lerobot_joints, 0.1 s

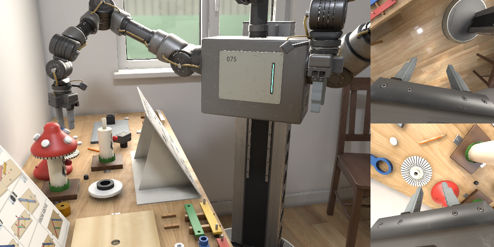R joints -12 120 -15 105 -54 22 116, 353 -624 140, 0 0 -100, 9 100 0, 46. L joints 147 36 -115 130 -69 41 -90, 380 240 314, 0 0 -100, -100 3 0, 72. Torso joints 626. Camera 1247 305 518, -86 -42 -30, -44 90 -1
{"right_j1.pos": -12.3, "right_j2.pos": 120.3, "right_j3.pos": -15.5, "right_j4.pos": 104.6, "right_j5.pos": -54.4, "right_j6.pos": 21.9, "right_j7.pos": 116.1, "right_grip.pos": 41, "left_j1.pos": 146.6, "left_j2.pos": 36.4, "left_j3.pos": -114.8, "left_j4.pos": 130.3, "left_j5.pos": -68.9, "left_j6.pos": 40.8, "left_j7.pos": -89.8, "left_grip.pos": 65, "t1.pos": 626.3}

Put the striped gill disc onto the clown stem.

{"right_j1.pos": -12.6, "right_j2.pos": 116.7, "right_j3.pos": -20.6, "right_j4.pos": 98.1, "right_j5.pos": -52.5, "right_j6.pos": 21.4, "right_j7.pos": 107.1, "right_grip.pos": 41, "left_j1.pos": 146.6, "left_j2.pos": 36.3, "left_j3.pos": -114.8, "left_j4.pos": 130.3, "left_j5.pos": -68.9, "left_j6.pos": 40.8, "left_j7.pos": -89.8, "left_grip.pos": 65, "t1.pos": 626.3}
